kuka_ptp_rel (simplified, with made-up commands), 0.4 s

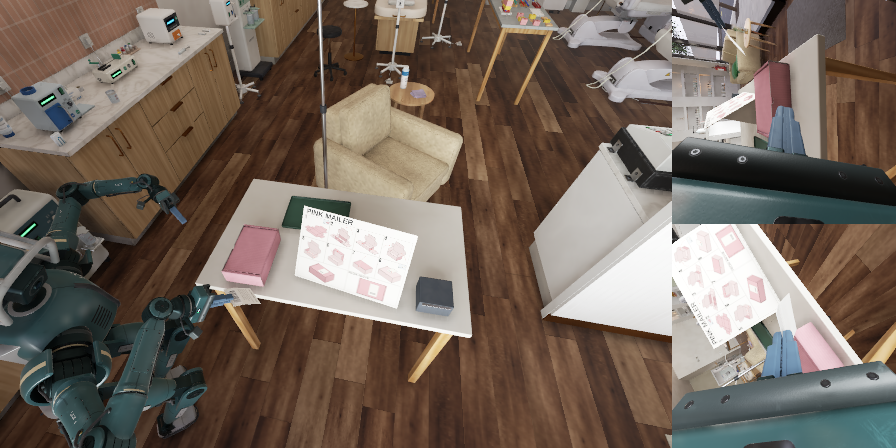R joints 141 63 -123 132 -114 63 -18, 477 -229 1038, 79 6 -61, -61 -5 -79, 0. L joints 99 79 -93 108 -36 55 29, 450 224 1004, 24 -85 -47, -11 46 -88, 0. Torso joints 288. Base. Camera 516 -789 1929, 36 54 -76, 83 -56 0

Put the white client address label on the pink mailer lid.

R: PTP_REL {A1 -0.03, A2 0.05, A3 -0.03, A4 -0.03, A5 -0.02, A6 -0.05, A7 -0.05}
L: PTP_REL {A1 0.01, A2 -0.06, A3 -0.01, A4 -0.02, A5 -0.04, A6 -0.02, A7 0.05}
L: GRIP(0.3)
SET_base({forward -14.2, left 28.2, turn_left -0.96})
